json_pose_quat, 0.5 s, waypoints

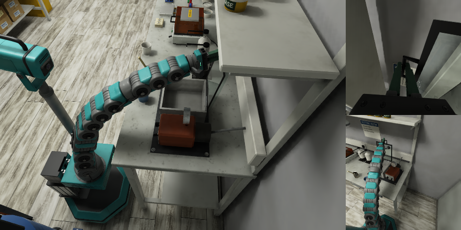R 753 247 1217, 92 34 19, 20 0 -98, 10. Camera 584 -464 1715, -4 60 -80, 100 9 1
{"arm": {"position": [0.753, 0.247, 1.217], "rotation": [0.618, -0.536, 0.344, -0.462], "gripper": 0.010}}

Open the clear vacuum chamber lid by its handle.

{"arm": {"position": [0.758, 0.247, 1.216], "rotation": [0.618, -0.536, 0.344, -0.461], "gripper": 0.007}}
